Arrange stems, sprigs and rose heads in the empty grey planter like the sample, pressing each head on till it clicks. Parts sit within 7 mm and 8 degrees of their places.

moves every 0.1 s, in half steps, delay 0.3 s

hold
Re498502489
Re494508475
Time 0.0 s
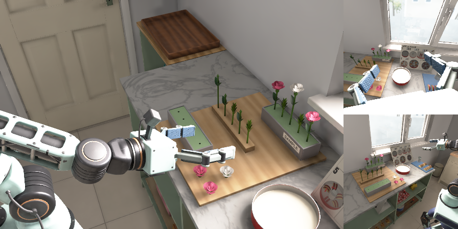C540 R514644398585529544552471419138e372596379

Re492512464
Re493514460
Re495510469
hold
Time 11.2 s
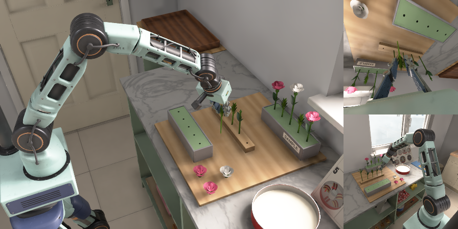C540 R530711508525589538417500556023e438607462

R455496504502498502500
R482498501
R498502500
hold
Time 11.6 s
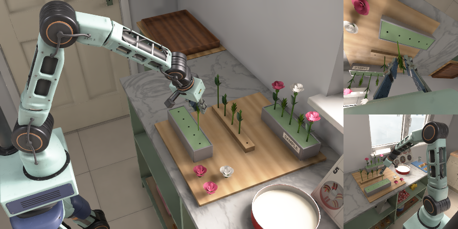C540 R510708509526588539417499556023e423598460

hold
hold
hold
R500512500
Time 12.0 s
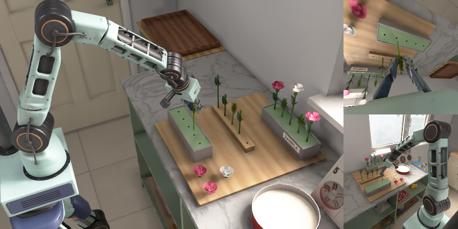C540 R508708510525588540417498556023e421597460

R500522500
R502524500
R502518500
R500518500
R498522500
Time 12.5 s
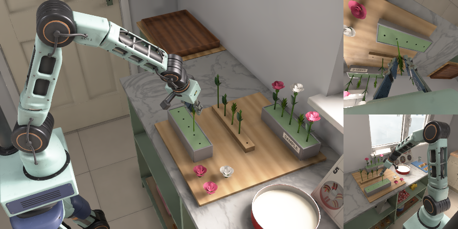C540 R508710510525588540417498556023e423598460

R500526500
R500524500
R500516500
hold
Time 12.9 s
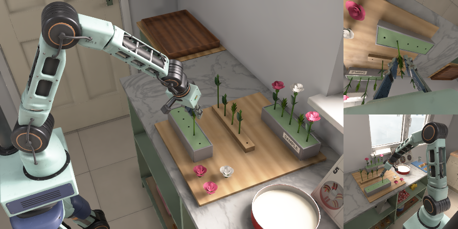C540 R508715510525588540417498556023e425599459

hold
hold
R498512500
R496526497502500498500
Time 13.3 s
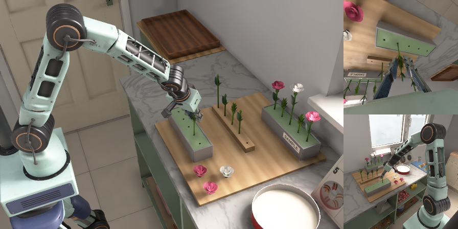C540 R508719510525588540417498556023e428600459

R496530497503500496500
R498524500
R500514502
R502506500500500500519
